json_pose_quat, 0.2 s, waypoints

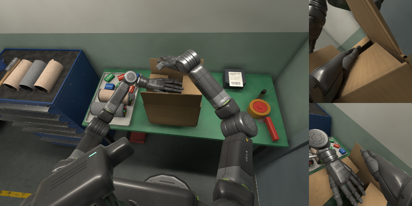R 592 -1 297, -1 20 -98, 91 40 8, 31, tips 56 104 74, 27 146 94, 4 154 102, -18 145 98, -40 123 85. L 552 8 169, 3 -47 -88, -2 88 -47, 27, tips 56 -103 74, 26 -143 98, 5 -148 109, -18 -145 97, -40 -123 85. Base. Camera 32 -105 945, 51 19 -84, 17 -98 -12
{"right": {"position": [0.592, -0.001, 0.297], "rotation": [0.058, -0.543, -0.834, -0.083], "gripper": 0.031, "thumb": [0.056, 0.104, 0.074], "index": [0.027, 0.146, 0.094], "middle": [0.004, 0.154, 0.102], "ring": [-0.018, 0.145, 0.098], "little": [-0.040, 0.123, 0.085]}, "left": {"position": [0.552, 0.008, 0.169], "rotation": [0.013, -0.013, 0.970, -0.244], "gripper": 0.027, "thumb": [0.056, -0.103, 0.074], "index": [0.026, -0.143, 0.098], "middle": [0.005, -0.148, 0.109], "ring": [-0.018, -0.145, 0.097], "little": [-0.040, -0.123, 0.085]}, "base": [0.000, 0.000, 0.000]}

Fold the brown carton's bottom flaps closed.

{"right": {"position": [0.554, -0.003, 0.284], "rotation": [0.060, -0.543, -0.834, -0.079], "gripper": 0.029, "index": [0.026, 0.144, 0.097], "little": [-0.040, 0.122, 0.085]}, "left": {"position": [0.550, 0.007, 0.158], "rotation": [0.003, -0.013, 0.966, -0.259], "gripper": 0.026, "index": [0.027, -0.144, 0.095], "middle": [0.004, -0.152, 0.103]}}
